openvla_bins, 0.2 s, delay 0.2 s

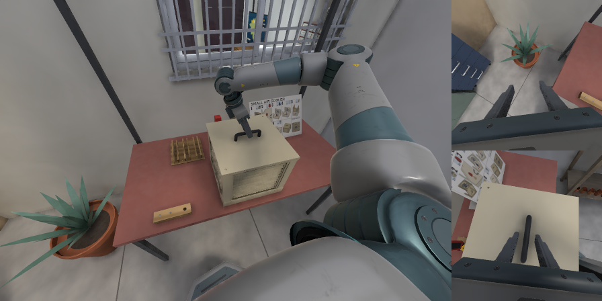R 102 -88 697, 39 56 73, 27 69 -68, 45. L -619 242 326, -34 44 83, 61 -57 55, 69. Base. Camera 777, 0 -69 -72

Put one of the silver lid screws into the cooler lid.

91 142 108 125 101 111 89 128 128 128 128 128 128 137 128 128 128
